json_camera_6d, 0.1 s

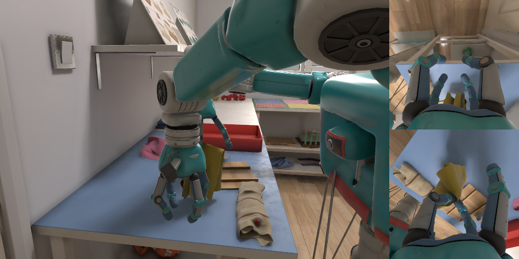R 13 41 695, -1 97 24, 4 -24 97, 0, tips 0 -6 120, 76 0 122, 0 8 121, -75 0 122. L -22 145 495, -1 97 24, -82 13 -55, 44, tips 0 29 123, 29 0 123, 0 -29 123, -28 0 123. Base. Camera 371, 0 -97 -24
{"right": {"position": [0.013, 0.041, 0.695], "rotation": [-0.999, -0.019, 0.036, 0.040, -0.238, 0.971], "gripper": 0.000, "thumb": [0.000, -0.006, 0.120], "index": [0.076, 0.000, 0.122], "middle": [0.000, 0.008, 0.121], "ring": [-0.075, 0.000, 0.122]}, "left": {"position": [-0.022, 0.145, 0.495], "rotation": [0.571, 0.200, -0.796, -0.821, 0.133, -0.555], "gripper": 0.044, "thumb": [0.000, 0.029, 0.123], "index": [0.029, 0.000, 0.123], "middle": [0.000, -0.029, 0.123], "ring": [-0.028, 0.000, 0.123]}, "base": [0.000, 0.000, 0.000]}

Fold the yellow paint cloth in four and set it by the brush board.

{"right": {"position": [0.013, 0.041, 0.695], "rotation": [-0.999, -0.019, 0.036, 0.039, -0.238, 0.970], "gripper": 0.000, "thumb": [0.000, 0.009, 0.109], "index": [0.075, 0.000, 0.122], "middle": [0.000, -0.016, 0.102], "ring": [-0.075, 0.000, 0.122]}, "left": {"position": [-0.022, 0.145, 0.495], "rotation": [0.571, 0.200, -0.796, -0.821, 0.133, -0.555], "gripper": 0.044, "thumb": [0.000, 0.028, 0.123], "index": [0.029, 0.000, 0.124], "middle": [0.000, -0.029, 0.123], "ring": [-0.029, 0.000, 0.123]}, "base": [0.000, 0.000, 0.000]}
